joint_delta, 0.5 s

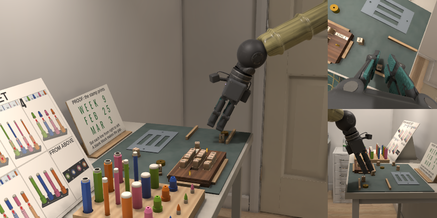R joints 113 36 55 112 -91 -41 27, 742 -39 852, 28 32 -91, 75 -66 0, 24. Torso joints 560. Camera -220 688 1236, 84 -47 -27, -49 -87 -3

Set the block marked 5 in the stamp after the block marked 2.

R488493488496482516505500
